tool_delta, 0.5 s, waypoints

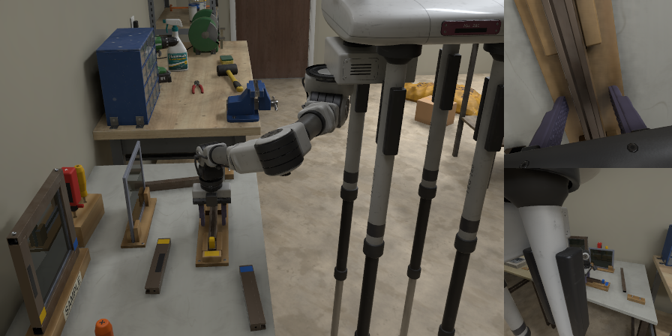R -128 824 1274, 0 100 0, 100 0 5, 52. Base. Camera 852, -1 45 89, 100 1 0

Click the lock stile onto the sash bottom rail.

R475481456499509500512 B500500500
